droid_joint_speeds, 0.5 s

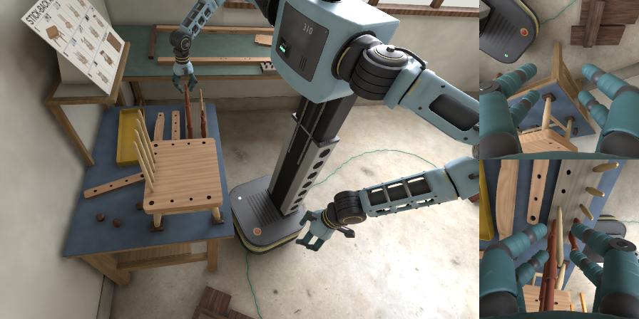R joints 49 89 -86 106 -102 55 21, 336 -446 909, 0 0 -100, -100 1 0, 26, tips 19 -21 131, 19 21 131, -19 21 131, -19 -21 131. L joints 86 110 -146 124 -127 32 73, 198 380 864, 15 -15 -98, 71 71 0, 50, tips 19 33 131, 19 -33 131, -19 -33 131, -19 33 131. Torso joints 844. Base. Camera 580 531 1595, -33 -54 -77, -90 43 9

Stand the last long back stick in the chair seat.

[0.00, 0.00, 0.00, 0.00, 0.00, 0.00, 0.00, 0.87, 0.000, 0.012, 0.000, 0.000, -0.010, 0.000, 0.000, -0.008, 0.001, 0.000, 0.008, 0.000, 0.00, 0.00, 0.00, 0.00, 0.00, 0.00, 0.00, 0.56, 0.000, 0.000, 0.000, 0.000, 0.000, 0.000, 0.000, 0.000, 0.000, 0.000, 0.000, 0.000, 0.000, 0.000, 0.000, 0.000]
